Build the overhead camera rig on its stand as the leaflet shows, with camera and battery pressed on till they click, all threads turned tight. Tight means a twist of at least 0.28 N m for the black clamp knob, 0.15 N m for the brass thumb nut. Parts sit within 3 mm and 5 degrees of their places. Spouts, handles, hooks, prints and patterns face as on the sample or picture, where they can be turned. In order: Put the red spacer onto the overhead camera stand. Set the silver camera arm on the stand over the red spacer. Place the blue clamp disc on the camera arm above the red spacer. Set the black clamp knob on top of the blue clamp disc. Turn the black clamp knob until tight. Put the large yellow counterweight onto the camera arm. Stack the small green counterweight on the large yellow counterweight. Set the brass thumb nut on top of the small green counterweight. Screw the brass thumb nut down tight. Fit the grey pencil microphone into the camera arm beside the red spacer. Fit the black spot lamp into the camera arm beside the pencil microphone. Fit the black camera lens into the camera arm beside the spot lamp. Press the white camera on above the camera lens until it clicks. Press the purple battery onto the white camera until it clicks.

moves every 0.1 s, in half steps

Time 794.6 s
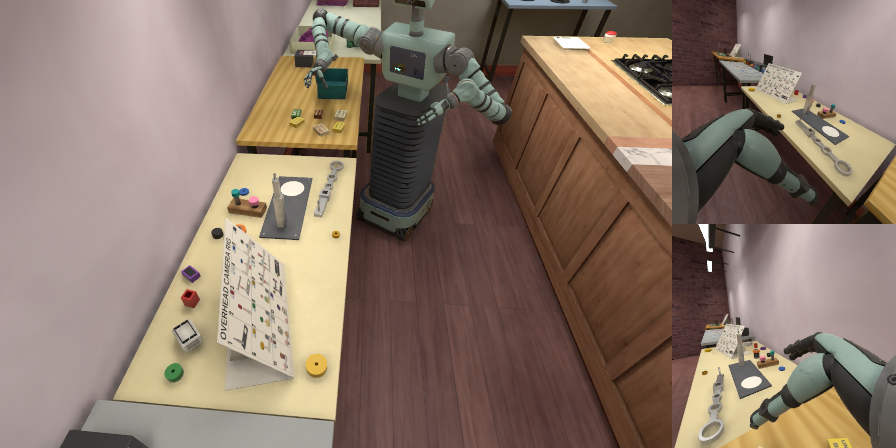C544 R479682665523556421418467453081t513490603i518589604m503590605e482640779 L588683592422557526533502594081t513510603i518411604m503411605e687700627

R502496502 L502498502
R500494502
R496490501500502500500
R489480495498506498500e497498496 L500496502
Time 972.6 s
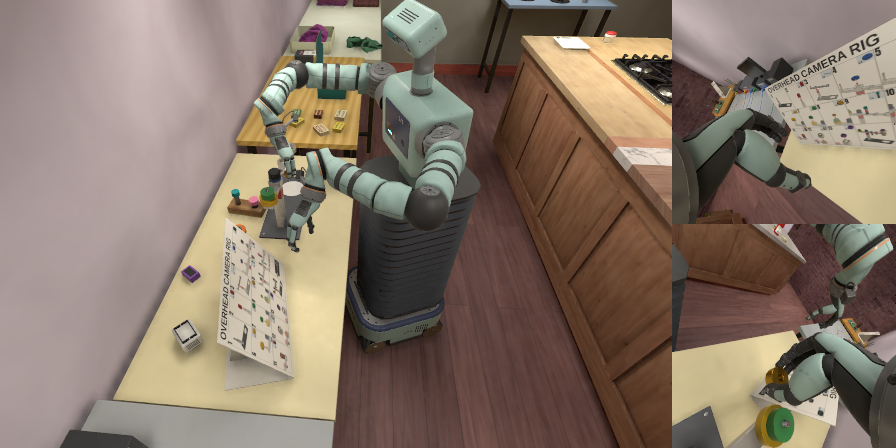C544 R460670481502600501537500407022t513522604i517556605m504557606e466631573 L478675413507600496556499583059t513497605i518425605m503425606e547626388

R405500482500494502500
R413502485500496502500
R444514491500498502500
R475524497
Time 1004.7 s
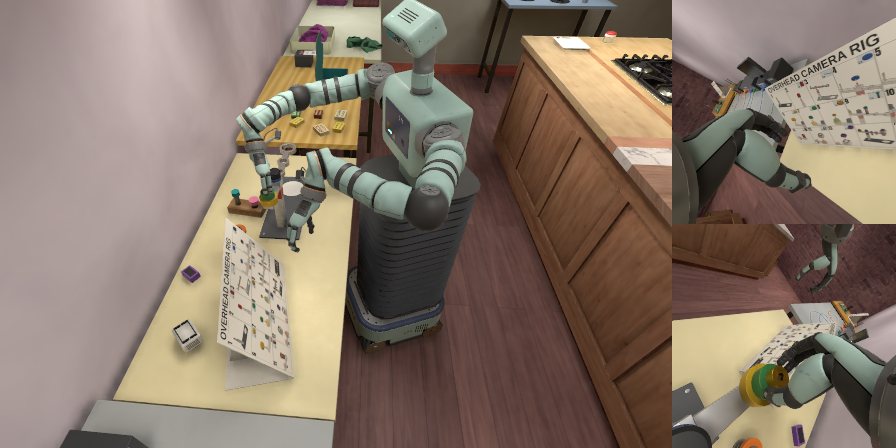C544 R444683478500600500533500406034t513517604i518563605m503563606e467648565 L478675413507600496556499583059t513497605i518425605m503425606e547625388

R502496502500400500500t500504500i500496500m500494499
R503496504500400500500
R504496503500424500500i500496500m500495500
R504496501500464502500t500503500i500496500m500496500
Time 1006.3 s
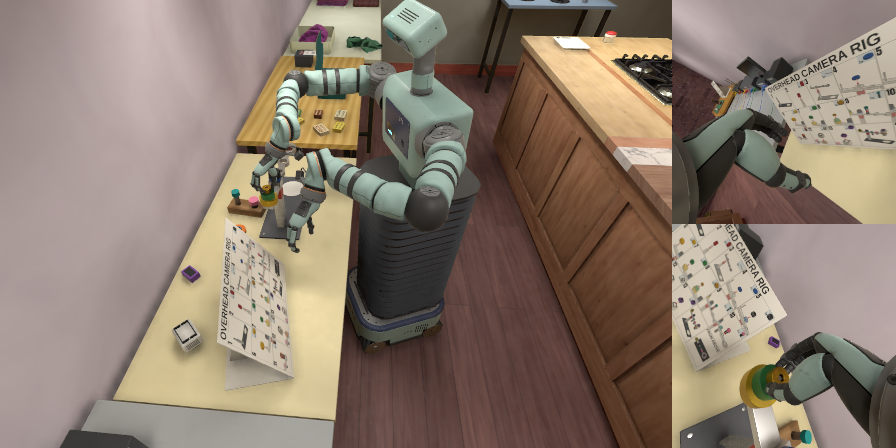C544 R444683477501600501410501457022t513522604i518556605m503557605e466636564 L478675413507600496556499583059t513497605i518425605m503425606e547625388

R501496506498580502500i500501500m500501500
R501496506501540504500t500498500i500501500m500501500
Rt500498500i499501500m500502500
Rt500497500i500502500m500502500
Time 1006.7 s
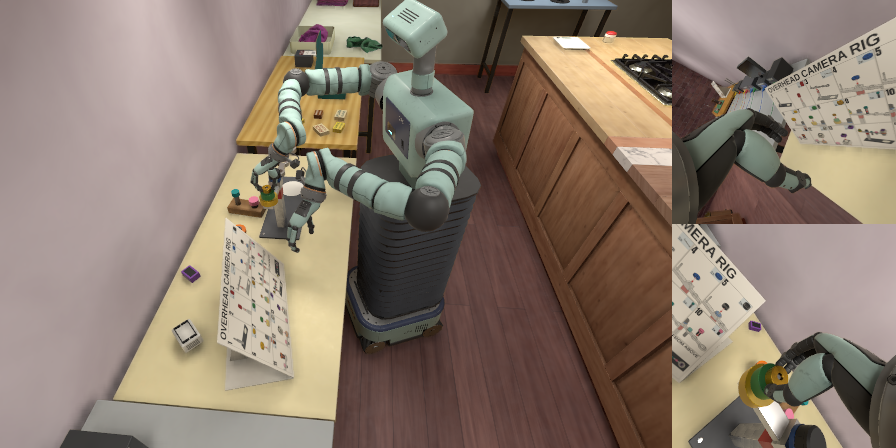C544 R444683477500600501401500483026t514520604i518558605m503560606e467631556 L478675413507600496556499583059t513497605i518425605m503425606e547625388

R503496504t500496500i500503500m500503500
Rt500498500
hold
R502498502500476500500t500499500i500501500
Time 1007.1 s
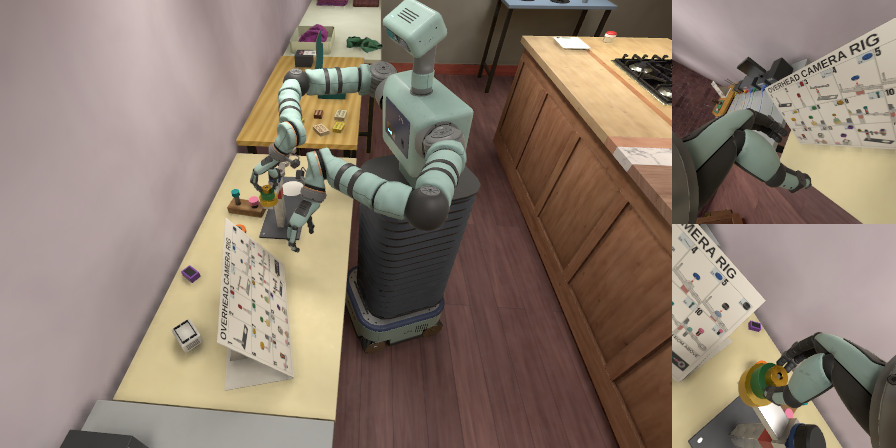C544 R444683477500600501402500480031t513518604i518561605m503562606e467631556 L478675413507600496556499583059t513497605i518425605m503425606e547625388

R502498502500434498500t499499500i500501500
R503498504500406498500
R503498508498398500500i500501500m500500499
R501496506498396500500t500499500
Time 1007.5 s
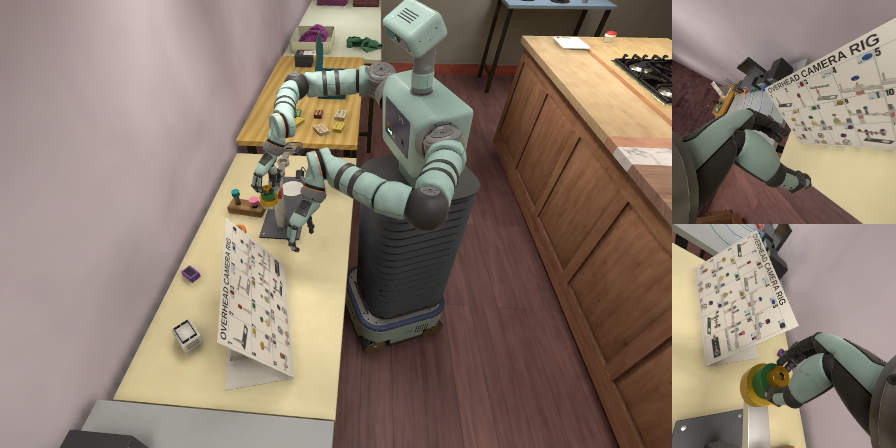C544 R445683478500600501437501422033t513517604i518562605m503562605e466639568 L478675414507600496556499583059t513497605i518425605m503425606e547625388

R501496504498396500500
R502498502498396500500
R500498502500396498500
R501496504500396498500
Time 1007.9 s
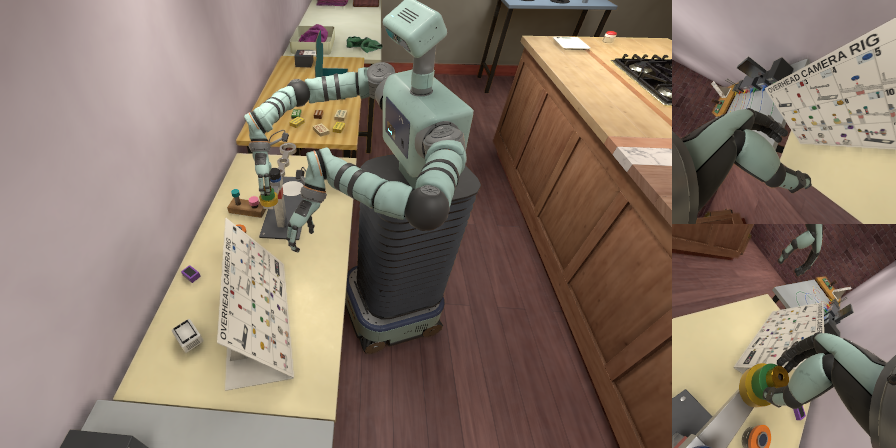C544 R444683478500600501511501401033t513516604i518562605m503562605e466646569 L478675413507600496556499583059t513497605i518425605m503425606e547625388

R503496504498396500500
R503498504498396500500t500504500i500495500m500496500
R502496502500396500500
R504496501500420502500t500504500i500495500m500496500
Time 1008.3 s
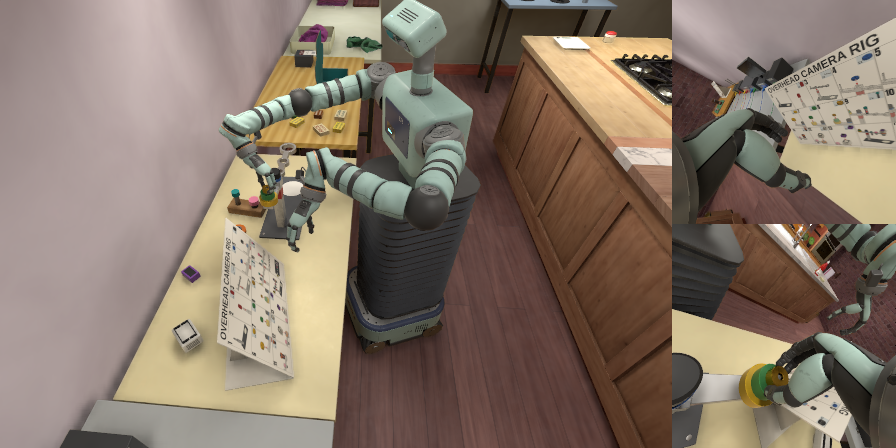C544 R444683478501600499577499436027t513519604i518558605m503559605e469645549 L478675413507600496556499583059t513497605i518425605m503425606e547625388

R506496501500462502500t500504500i500495500m500496500
R504496503502514502500t500499500i500495500m500496500e497516510
R503496506502564502500i500494500m500496500
R501498506500594502500i500499500m500496500
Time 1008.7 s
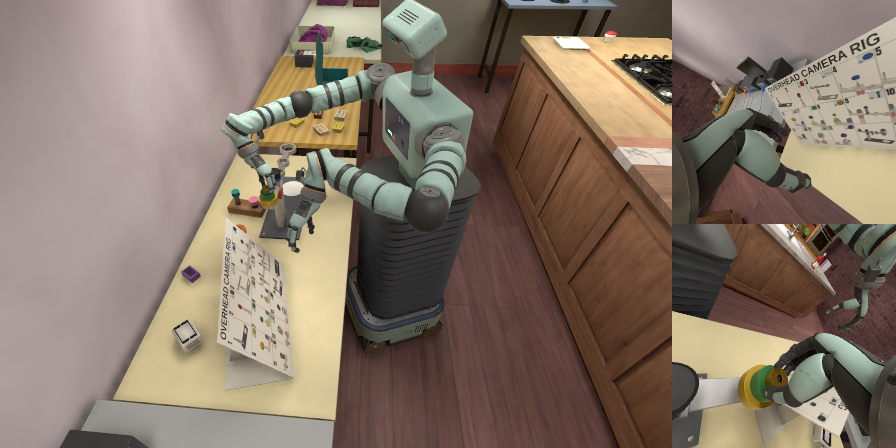C544 R445683478500600501561501421025t513518604i518555606m503556605e469648551 L478675413507600496556499583059t513497605i518425605m503425606e547626388

R501498504500604500500t500504500i499497499m500499500
R500498502500606500500t500510499i499493498m500497499
R500498502498606500500t501515496i499489496m500495497
R500498502498604500500t501515496i499488496m500494497e497482541
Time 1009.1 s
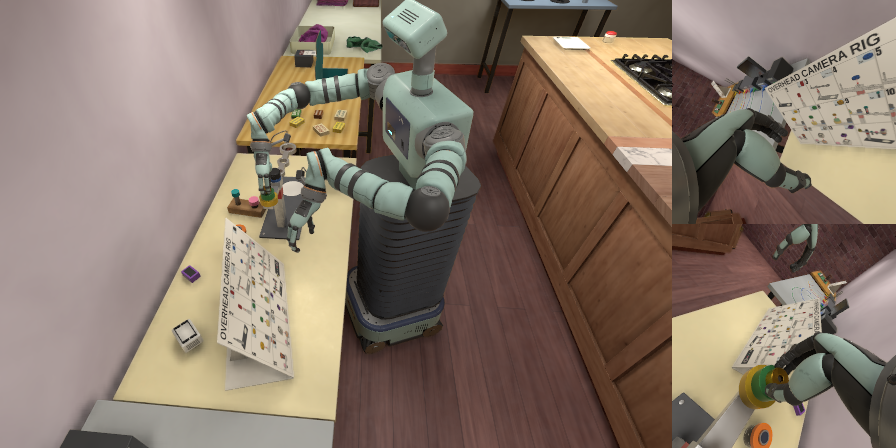C544 R445683477500600501486501401021t513522604i518555606m503557605e466648569 L478675413507600497556499583059t513497605i518425605m503425606e547626388

R500498502498604500500
R501498504500604502500
R501498504500604502500
R501498504500606502500t500506498i500493498m500496499
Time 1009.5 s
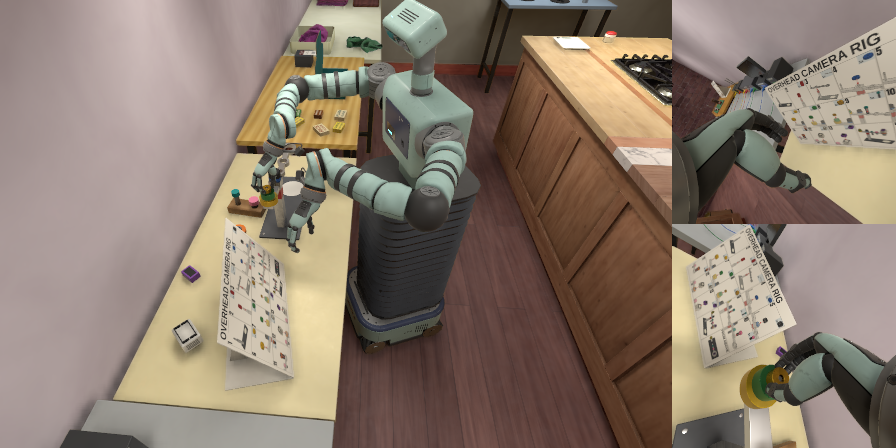C544 R444683477501600501420501440021t513522604i518555605m503557605e466641567 L478675413507600496556499583059t513497605i518425605m503425606e547626388

R501498506500606502500t500499500i500499500m500499500
R501496506500580502500i500501500m500501500
R503496506500538502500t500498500m500501500
Rt500497500i500501499m500502499
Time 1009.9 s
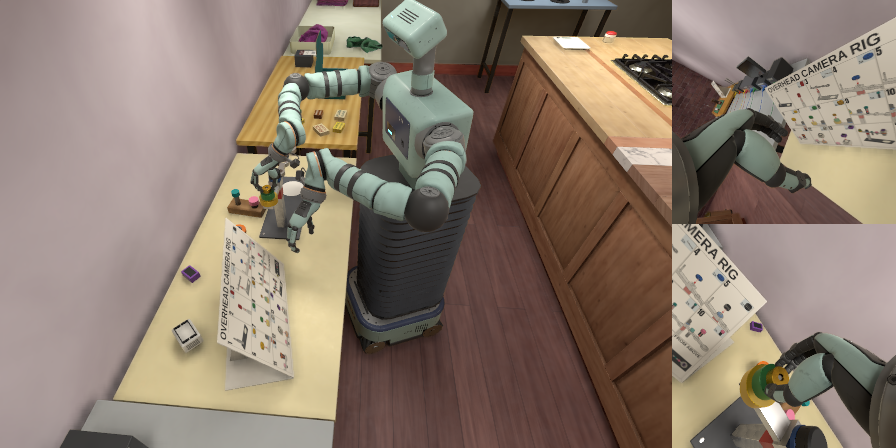C544 R444683477500600500402500482025t513520604i518558606m503559605e467635557 L478675413507600496556499583059t513497605i518425605m503425606e547625388

R501496506500502502500t500497500i500502499m500502499
Rt500497500i499503499m500504499
Ri499503500m500502500
Ri499502500
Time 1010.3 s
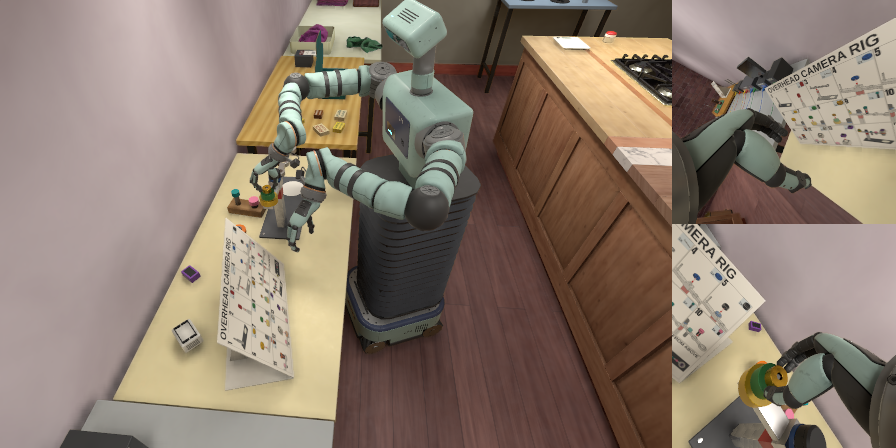C544 R444683477500600500401500483031t513517604i517561605m503562605e467635557 L478675413507600496556499583059t513497605i518425605m503425606e547626388

R502498502500494500500i500502500
R502498502500456500500t500499500
R503498504500416500500
R501498508500400500500
